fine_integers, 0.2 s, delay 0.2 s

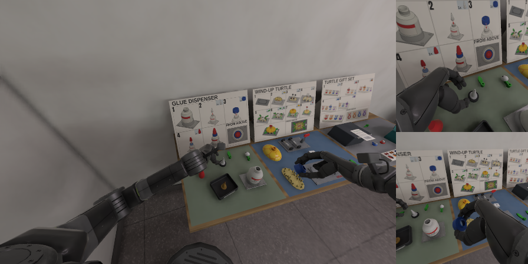R 439 -284 157, 7 56 -83, 99 -12 0, 30, tips 15 25 124, 24 70 125, 6 70 125, -10 43 56, -22 42 51. L 498 20 56, 23 -52 -82, -91 -41 0, 28, tips 15 -25 124, 24 -68 125, 7 -68 125, -10 -40 66, -21 -39 59. Base. Camera 107 17 580, 72 17 -67, 22 -98 -2
43942,-28374,15696,-20023,-17787,-6192,2958,1495,2537,12397,2382,7003,12516,632,6987,12486,-990,4326,5586,-2205,4210,5059,49816,2047,5627,22831,-14798,7110,2837,1460,-2505,12400,2401,-6845,12507,681,-6840,12542,-989,-4003,6599,-2133,-3923,5920,0,0,0

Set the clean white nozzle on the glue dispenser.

43926,-28380,15688,-20019,-17786,-6193,1493,1826,5485,11350,2164,5433,12081,606,5656,12035,-1006,4308,5576,-2171,4212,5049,50155,1126,4841,22852,-14779,7138,2386,1561,-2905,12401,2401,-6745,12507,581,-6540,12442,-997,-4019,6578,-2109,-3920,5916,2,7,2
